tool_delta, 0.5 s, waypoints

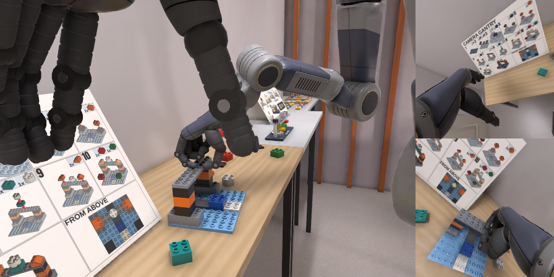R -27 210 530, -4 100 -1, -95 -3 31, 4, tips 17 33 107, 18 62 108, 6 43 74, -10 40 66, -21 39 59. L -42 36 152, 0 100 0, 98 0 -20, 96, tips 15 12 123, 21 -106 124, 4 -106 125, -13 -107 122, -28 -104 102. Base. Camera 296, -1 26 97, 100 5 0

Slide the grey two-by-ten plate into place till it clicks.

R496499516505498500504t500500500i498509505m500500500r500500500l500500500 L500499500500500500500
